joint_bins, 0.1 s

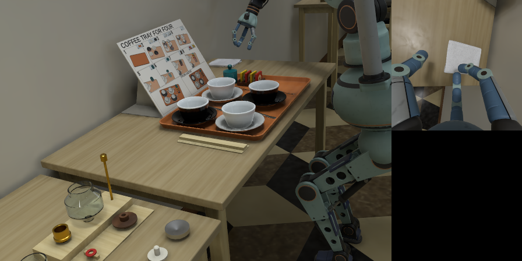R joints 37 46 69 44 68 -42, 545 -262 854, 29 47 -83, 94 -32 15, 45, tips 0 -68 147, 10 6 147, -10 6 147. Torso joints 190. Base. Camera -274 1496 1305, 49 -77 -41, -86 -49 -11

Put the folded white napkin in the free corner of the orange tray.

125 130 120 119 130 111 81 128 128 128 128 128 128 128 128 128 128 128 128 128
